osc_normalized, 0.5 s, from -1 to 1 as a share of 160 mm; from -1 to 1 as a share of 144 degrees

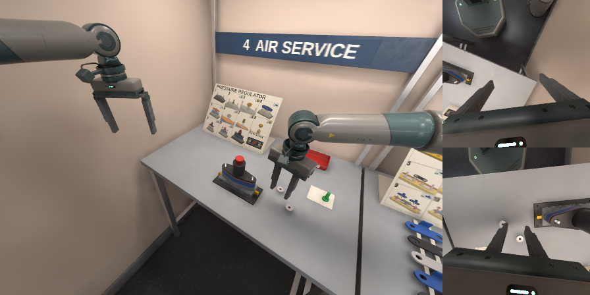R 527 -179 932, 0 0 -100, 72 70 0, 46. L 611 343 1112, 0 0 -100, 0 100 0, 128. Base. Camera 142 6 1403, 80 5 -60, 7 -100 0

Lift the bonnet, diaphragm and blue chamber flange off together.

[0.305, 0.603, 0.420, -0.003, 0.004, -0.294, -0.29, 0.001, 0.004, -0.002, 0.000, 0.000, 0.000, -1.00, 0.000, 0.000, 0.000]
